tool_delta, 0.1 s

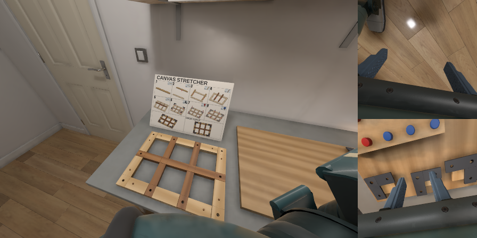R 716 423 137, 0 100 0, 30 0 95, 45. L -344 940 -220, 0 100 1, -94 1 -35, 110. Base. Head -20 39. Camera 1342, 0 63 77, 100 0 0

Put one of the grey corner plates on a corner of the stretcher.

R458498503500499500500 L500500500 B500500500 E501500
